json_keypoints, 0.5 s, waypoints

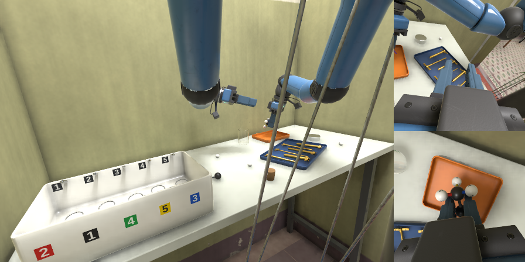R 553 -407 73, 25 15 -96, 49 -87 -1, 19. L 445 -188 221, -57 -77 -29, -82 53 21, 27. Base. Camera -148 331 322, 88 -39 -26, -42 -90 -8
{"right": {"points": [523.2, -425.5, 188.2, 543.5, -390.5, 73.6, 562.4, -424.5, 73.1]}, "left": {"points": [513.1, -95.0, 255.8, 425.9, -175.3, 226.1, 464.3, -199.8, 216.2]}, "base": [0.0, 0.0, 0.000]}

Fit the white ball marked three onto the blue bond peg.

{"right": {"points": [524.2, -425.6, 173.3, 549.2, -398.8, 58.6, 558.9, -416.2, 58.4]}, "left": {"points": [512.8, -94.8, 256.1, 425.6, -175.2, 226.4, 464.0, -199.7, 216.6]}, "base": [0.1, 0.1, 0.000]}
